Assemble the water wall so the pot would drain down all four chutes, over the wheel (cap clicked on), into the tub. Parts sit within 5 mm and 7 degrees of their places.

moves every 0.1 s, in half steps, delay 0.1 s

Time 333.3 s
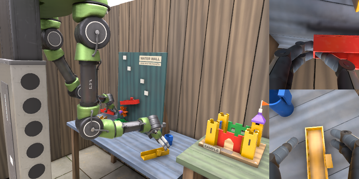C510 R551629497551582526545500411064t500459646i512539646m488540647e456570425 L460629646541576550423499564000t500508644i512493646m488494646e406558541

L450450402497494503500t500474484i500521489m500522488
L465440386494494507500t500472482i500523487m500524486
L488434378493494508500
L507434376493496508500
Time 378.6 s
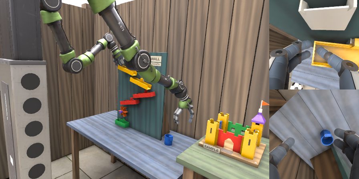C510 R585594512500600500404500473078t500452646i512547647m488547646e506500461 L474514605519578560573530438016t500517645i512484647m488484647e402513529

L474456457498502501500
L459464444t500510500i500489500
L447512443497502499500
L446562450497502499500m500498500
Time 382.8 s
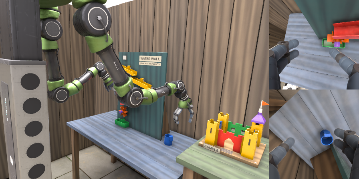C510 R585594512500600500404500473078t500452646i512547647m488547646e499544456 L460567591519578560572530438059t500539645i512462647m488462647e386557510

R465548534497496484500
R452560544497496479500
R441568554499498489500
R432574558503500503500
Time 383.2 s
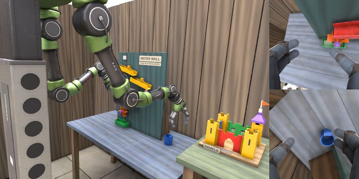C510 R579603519510599498405509471078t500452646i512547647m488547646e494546456 L460567591519578560572530438059t500539645i512462647m488462647e386557510

R437568555504502514500
R447560547504502518500
R465550529502502514500
R480544514
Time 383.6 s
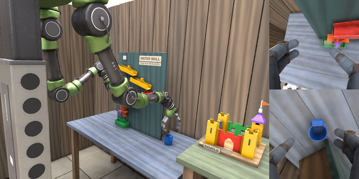C510 R569615528503600500404502471078t500452646i512547647m488547646e492545460 L460567591519578560572530438059t500539645i512462647m488462647e386557510

R491528504502500504500
hold
hold
hold
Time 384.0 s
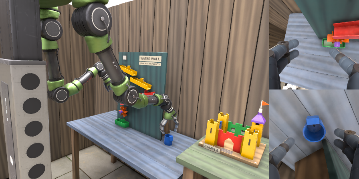C510 R567620530500600500404500472078t500452646i512547647m488547646e493544463 L460567591519578560572530438059t500539645i512462647m488462647e386557510

hold
hold
hold
R500500496
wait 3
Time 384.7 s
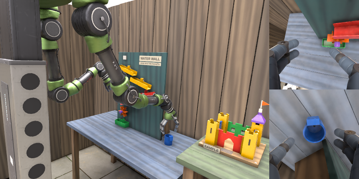C510 R568620529500600501404500472078t500452646i512547647m488547646e493544462 L460567591519578560572530438059t500539645i512462647m488462647e386557510

R497512499
R497526499
R497542499
R500550500
R500550500500502500500
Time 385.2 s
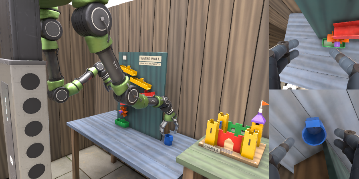C510 R567624529500600500404500472078t500452646i512547647m488547646e494543463 L460567591519578560572530438059t500539645i512462647m488462647e386557510

R499540498
R497524499500500500500
hold
hold
